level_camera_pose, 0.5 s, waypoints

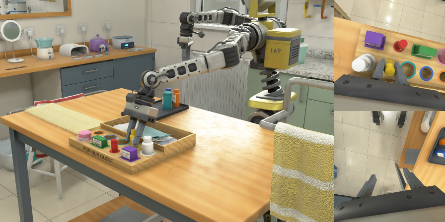R 103 370 2030, 0 100 -1, -29 -1 -96, 75. L -110 493 1211, -27 92 -28, -73 0 69, 26. Base. Camera 553, 0 31 95, 100 -1 0
R526593758500600499471499404075 L473623553473592472427500569026 B500500500

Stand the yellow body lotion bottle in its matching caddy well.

L473623553473592472427500569038
